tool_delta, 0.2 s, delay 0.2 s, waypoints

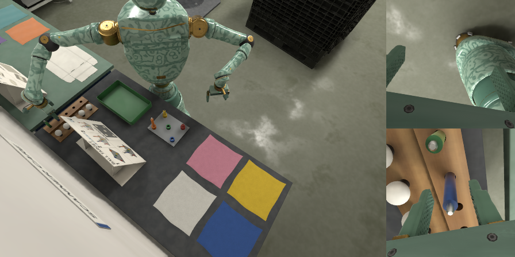R -814 1142 688, 0 100 1, -81 0 59, 46. L 198 1127 829, 0 100 0, -99 0 -16, 110. Base. Camera 1227, 3 88 47, 100 -4 0

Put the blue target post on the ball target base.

R500500506500499500500 L500500500500500500500 B500500500
